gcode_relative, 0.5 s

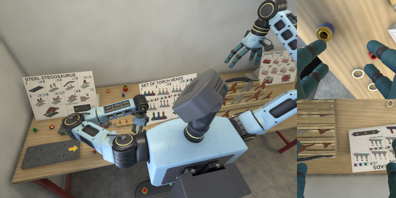R 328 -342 532, 0 0 -100, 0 100 0, 112, tips 19 -66 131, 19 66 131, -19 66 131, -19 -66 131. L 306 139 135, 0 1 -100, 84 -54 0, 50, tips 19 33 131, 19 -33 131, -19 -33 131, -19 33 131. Base. Camera -176 232 922, 65 -18 -74, -21 -98 5

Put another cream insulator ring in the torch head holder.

T1 G91 G1 X-0.1 Y-0.9 Z-0.2
T2 G91 G1 X-32.7 Y-107.0 Z-35.1 A0.1 B-0.1 C12.4 S50.5
